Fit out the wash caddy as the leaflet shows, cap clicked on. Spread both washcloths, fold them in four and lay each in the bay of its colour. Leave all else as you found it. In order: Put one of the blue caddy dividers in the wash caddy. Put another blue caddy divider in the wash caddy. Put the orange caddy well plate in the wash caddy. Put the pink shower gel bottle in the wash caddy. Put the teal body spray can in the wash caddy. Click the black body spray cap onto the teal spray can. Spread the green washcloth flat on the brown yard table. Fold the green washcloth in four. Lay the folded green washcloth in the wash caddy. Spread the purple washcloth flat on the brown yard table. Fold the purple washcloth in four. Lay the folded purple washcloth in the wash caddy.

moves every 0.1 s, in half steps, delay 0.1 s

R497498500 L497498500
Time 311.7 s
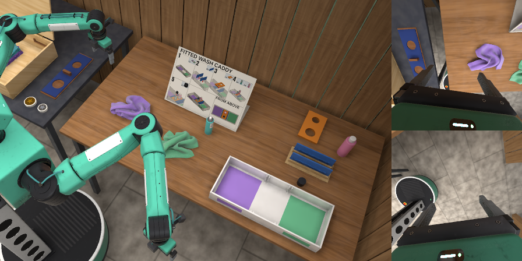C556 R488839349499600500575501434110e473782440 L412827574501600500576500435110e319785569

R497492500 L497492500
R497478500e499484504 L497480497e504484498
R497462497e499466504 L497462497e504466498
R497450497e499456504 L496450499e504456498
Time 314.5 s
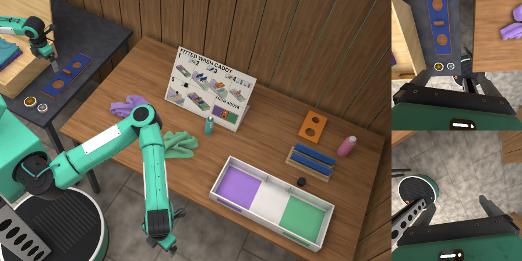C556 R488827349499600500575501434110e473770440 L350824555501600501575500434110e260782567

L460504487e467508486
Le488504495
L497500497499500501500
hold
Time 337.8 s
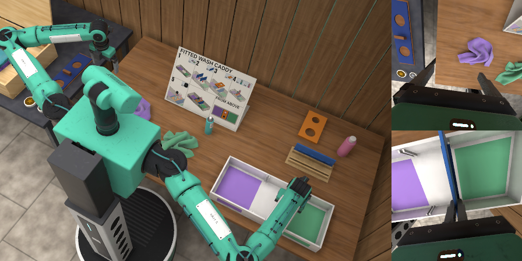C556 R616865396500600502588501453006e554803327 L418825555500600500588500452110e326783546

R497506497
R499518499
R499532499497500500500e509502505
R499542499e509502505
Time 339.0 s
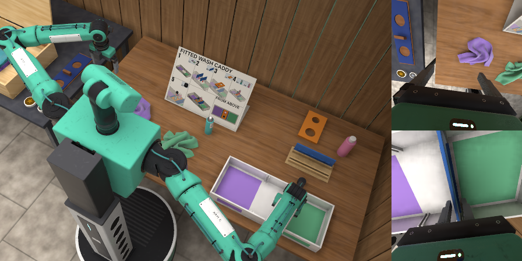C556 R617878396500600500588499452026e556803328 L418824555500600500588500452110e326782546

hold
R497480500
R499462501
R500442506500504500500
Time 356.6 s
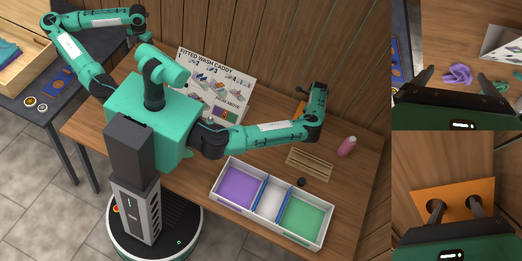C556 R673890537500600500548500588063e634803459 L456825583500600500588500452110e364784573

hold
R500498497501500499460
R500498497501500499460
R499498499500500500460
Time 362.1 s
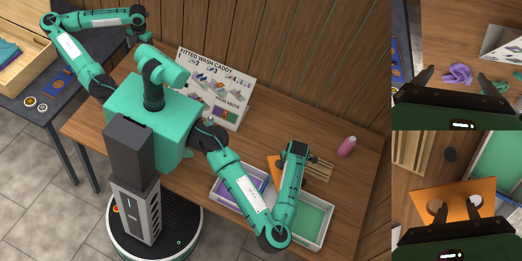C556 R621863435500600500509500400043e584811350 L456824583500600500588500452110e365784574

R467502439500542500500e418510468
R465502432500546500500e408500467
R462504426500552500500e403474467
R465506435499546501500e417462472
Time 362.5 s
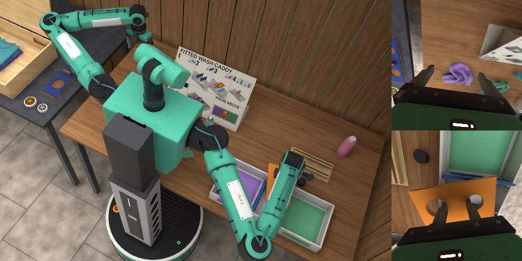C556 R613864420500600500472500404043e561811340 L456825583500600500588500452110e365784574

R474508451499534501500e438466481
R486512474500518500500e467472491
R495512490e490474496
R498508496e503480500
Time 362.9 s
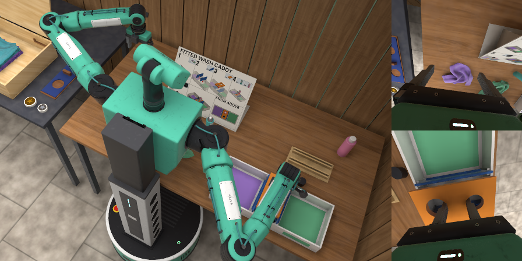C556 R609866412500600500453500412043e553806338 L456824583500600500588500452110e365784574

R499502499500500500500e501490499
Re500502500
hold
hold
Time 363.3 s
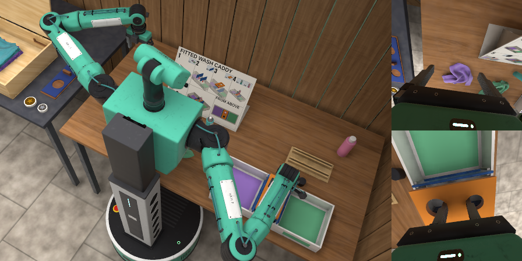C556 R609867411500600500453500412043e553803338 L456824583500600500588500452110e365784574

R500502500e504486498
R501506499e506480500
R500508497e507478501
R500510497e508472500
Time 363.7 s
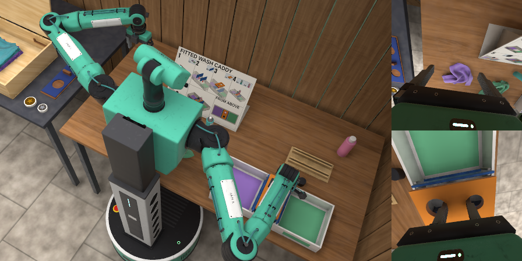C556 R609868411500600500453500412043e554802338 L456825583500600500588500452110e365784574

R499512499e511476500
R499508499e509478503
R499510499e507478501
R499512499e509476503 Le500498500
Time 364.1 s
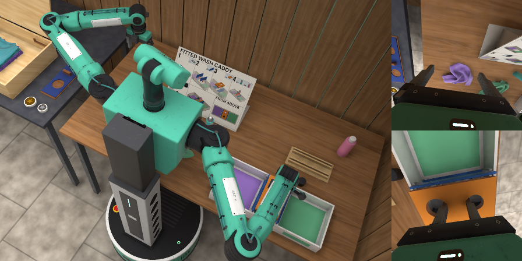C556 R609871411500600500453500412043e556796338 L456824583500600500588500452110e365784574

R499508499e510478504
R500508497e511472502
R499512499e513478504
R499508499e513474504
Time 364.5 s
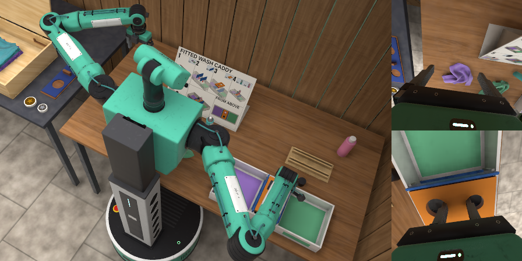C556 R609873411500600500453500412043e558792339 L456825583500600500588500452110e365784574

R499510499e513478504
R499508499e512482505
R499510499e513482507
R499508499e512482505
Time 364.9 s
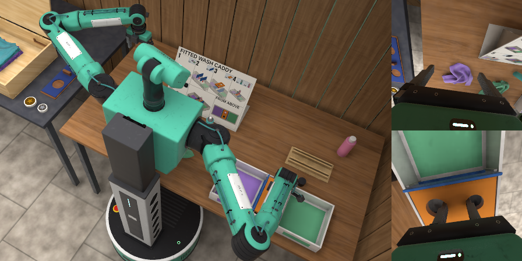C556 R609876411500600500453500412043e561787340 L456825583500600500588500452110e365784574

R499502499e507486504
Re503494503
hold
R499498499
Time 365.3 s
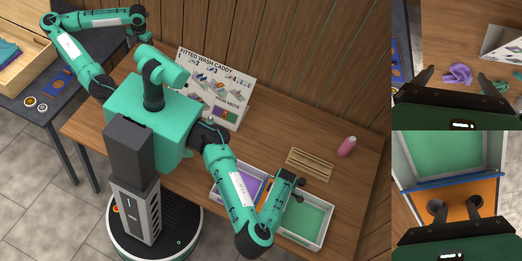C556 R609877411500600500453500412043e563784341 L456825583500600500588500452110e365784574

R499500499
R499504499
R499508499
R499510499
R499510499500500500515
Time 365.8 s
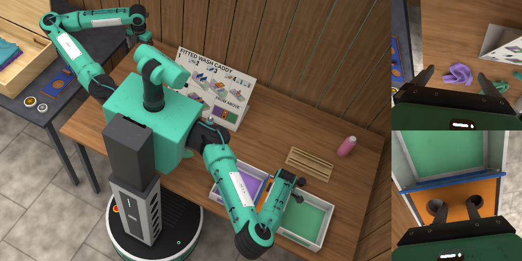C556 R609878411500600500453500412043e563784341 L456825583500600500588500452110e365784574

hold
hold
hold
hold
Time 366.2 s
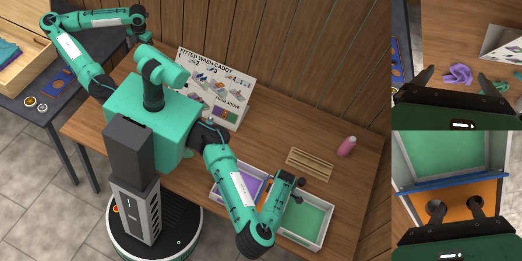C556 R609879411500600500453500412058e564785341 L456825583500600500588500452110e365784574

hold
R499482499
R500464500
R509448505500498500500e490486496
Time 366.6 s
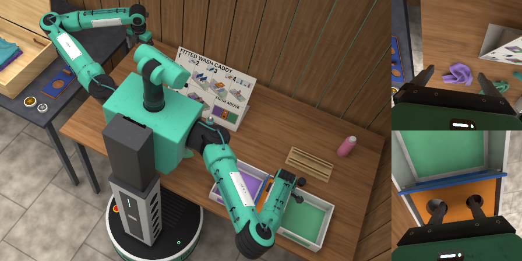C556 R609877411500600500453500412058e564784341 L456825583500600500588500452110e365784574

R520440513500496500503e504492501
R546448529500490500500e540500510
R568460547500484500500e577510526
R581474557500482500500e595514533
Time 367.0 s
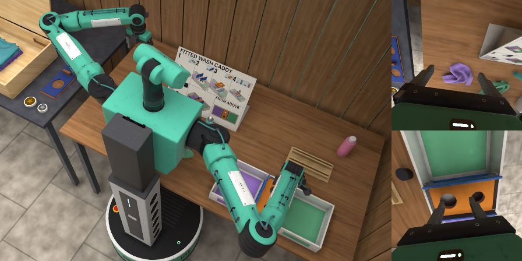C556 R616866416500600500457500409061e566783342 L456825583500600500588500452110e365784574

R583480558500482500504e595516539
R580482555501482499500e588516544
R578482554501482499500e581520542
R578482554500482500500
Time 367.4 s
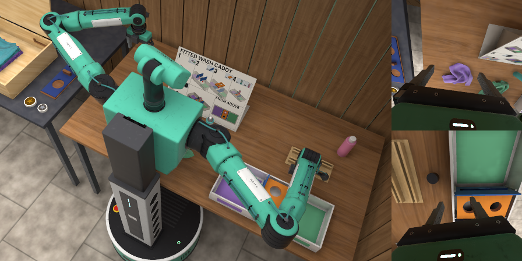C556 R633862428500600500470500405065e585786349 L456825583500600500588500452110e365784574

R580482555500482500505
R578482557500482500500
R578480557501482499500
R577480555500482497500
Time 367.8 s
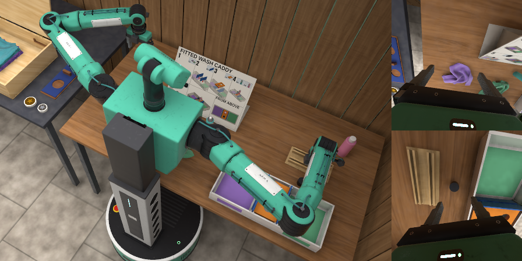C556 R650858440499600500482500402070e601789360 L456825583500600500588500452110e365784574

R578482554500482497504e560522559
R578482554501482499500e559524566
R578480554501482499500
R577482555500482497500
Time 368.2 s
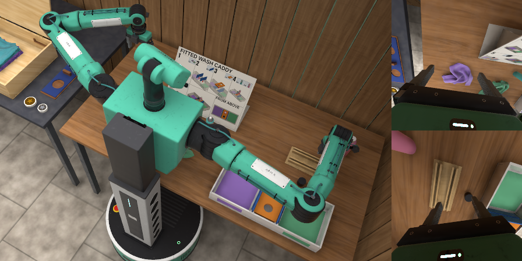C556 R667855451499600500495500400074e614793373 L456825583500600500588500452110e365784573

R578480557500482497504
R577480555500482500500
R576480554500482500500
R576480554500482497500
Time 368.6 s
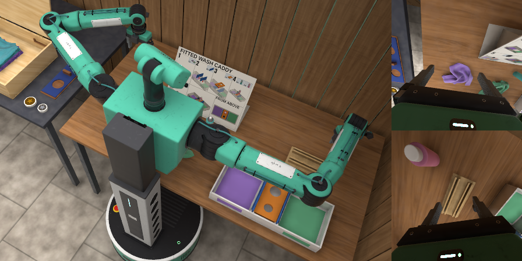C556 R684851463499600500509500400078e625796389 L456825583500600500588500452110e365784573

R578480554500482497505
R583480558500482497500
R583484558500482497500
R567496549500486497500
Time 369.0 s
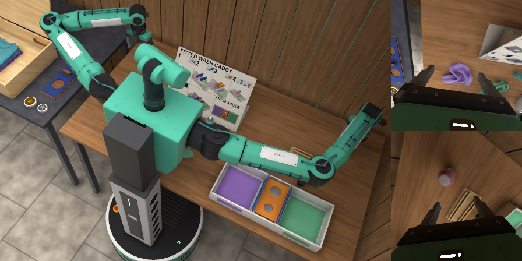C556 R701848475499600500522501402083e633799409 L456824583500600500588500452110e365784573

R546510532500490497500
R523518513e507500539
R507520501500498497500
R498512496
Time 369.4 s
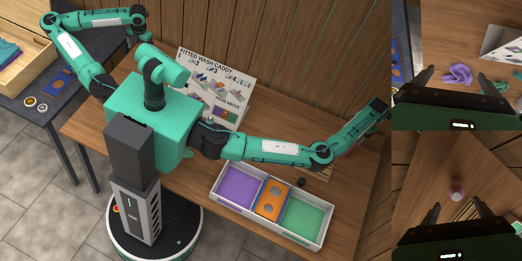C556 R710851481499600500528501404083e636800424 L456825583500600500588500452110e365784573

hold
hold
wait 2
R500502500
R504508501
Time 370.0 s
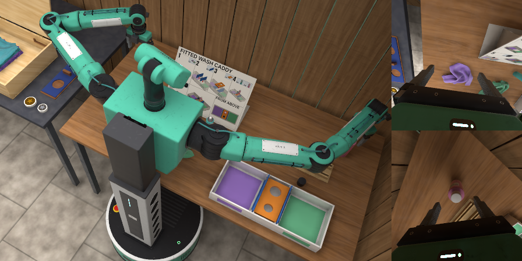C556 R710852481500600500528500404083e636800424 L456825583500600500588500452110e364784573

R506520503
R503528503
R501532501
R499530501
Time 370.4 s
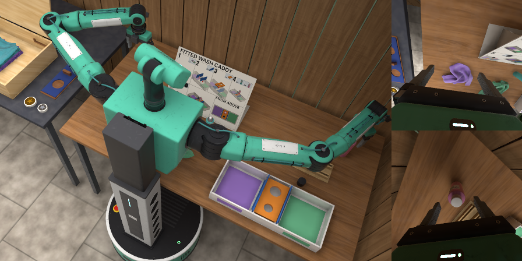C556 R711856481500600500528500404083e636802426 L456825583500600500588500452110e364784573

R497532500
R496532499
R497532497
R497528497
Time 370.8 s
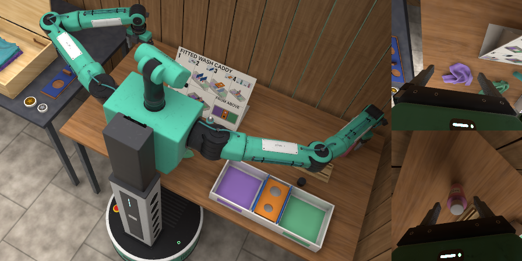C556 R711864482500600500528500404083e636804427 L456824583500600500588500452110e365784573

R499522499
R497512500
R497504500
hold
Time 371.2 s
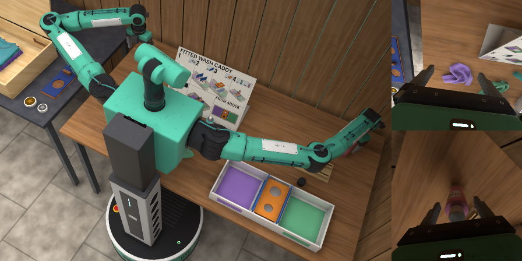C556 R711869482500600500528500404083e636806427 L456824583500600500588500452110e364784573

hold
R497498497500500500460
R497498497500500500460
R499496499500500500460
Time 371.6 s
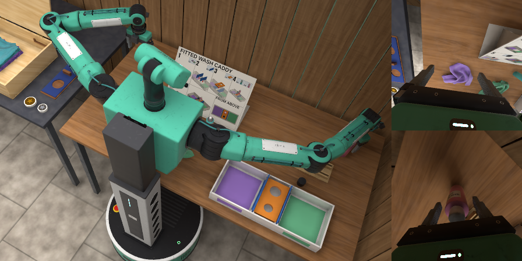C556 R711869481500600500528500404056e636806427 L456824583500600500588500452110e364784573

R497496500500500500460
R497496500500500500490
R497496500500500500490
R497496500501500499490
hold
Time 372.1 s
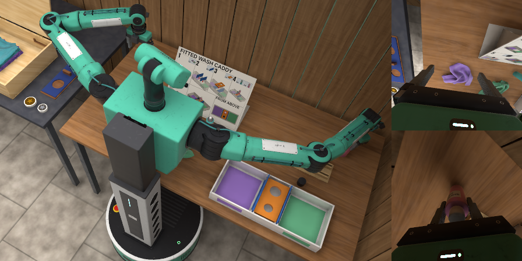C556 R711869482500600500528500404049e636806427 L456824583500600500588500452110e364784573

hold
R497496497500500500500
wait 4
R497494500
hold
hold
R496476499
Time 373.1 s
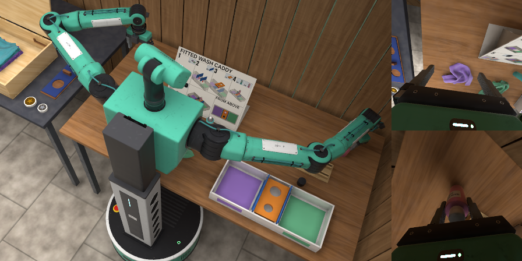C556 R711869482500600500528500404049e636806427 L456824583500600500588500452110e364784573

R496452499
R496420499
R497402500
R497412500e505470510
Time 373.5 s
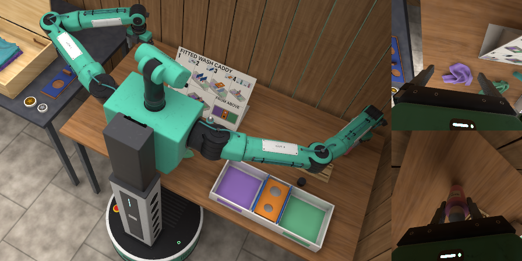C556 R711861481500600500528500404049e636803426 L456824583500600500588500452110e364784573

R497436500
R497468500
R497488500
hold
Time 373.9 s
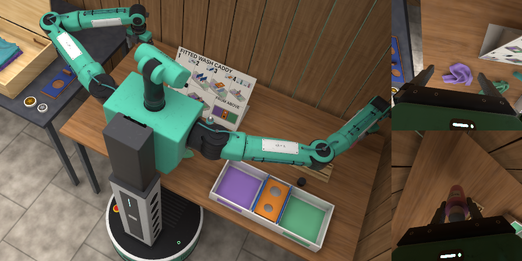C556 R711848482500600500528500404049e636799426 L456825583500600500588500452110e364784573

hold
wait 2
B497500500
B486500500
B472500500
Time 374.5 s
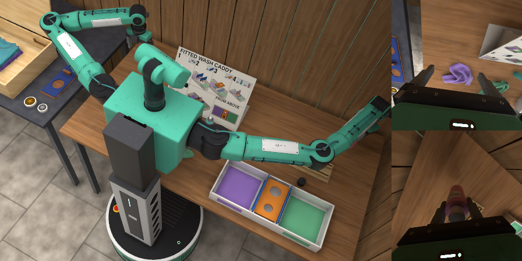C556 R711848482500600500528500404049e636799426 L456825583500600500588500452110e364784573

B458499501
B447499501
B440499501
B440500500
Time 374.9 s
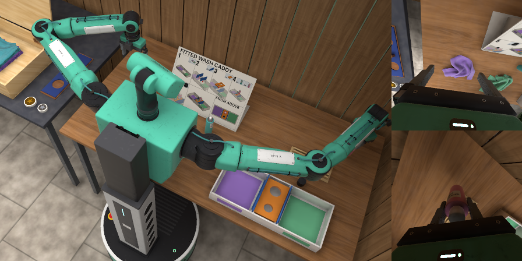C556 R703848468500600500528500404049e629799411 L449824568500600500588500452110e356784558

B443500501
B449500501
B459499501
B473499500
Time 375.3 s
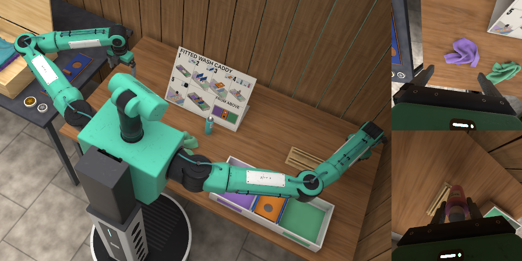C556 R692848447500600500529500404049e618799392 L437824547500600500588500453110e345784538

B488500500
hold
hold
hold
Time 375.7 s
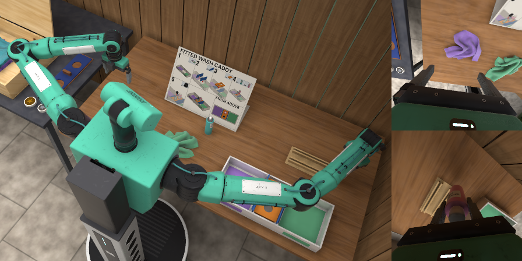C556 R689848441500600500529500404049e615799386 L434824541500600500588500453110e342784531

hold
hold
R497494497
hold
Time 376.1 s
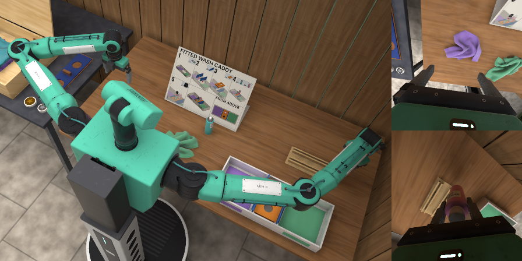C556 R689848441500600500529500404049e615799385 L434824540500600500588500453110e342784531

hold
hold
hold
R483494495500496500500
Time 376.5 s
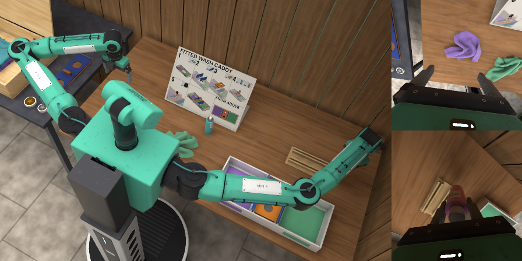C556 R689848441500600500529500404049e615799385 L434825541500600500588500453110e342784531

R464492491500490500500
R443488485500484500500
R424486479500478500500
R414484475500476500500
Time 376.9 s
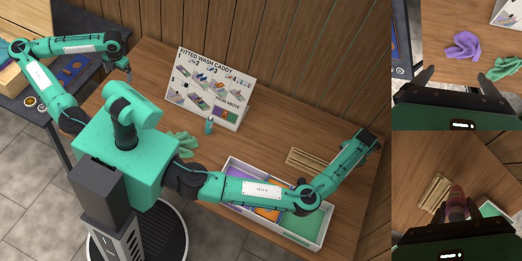C556 R683847440500600500535500406049e613799377 L434825541500600500588500453110e342784531

R411484475501474501500
R411486478500474503500
R411486478499474501500
R414486478499474501500
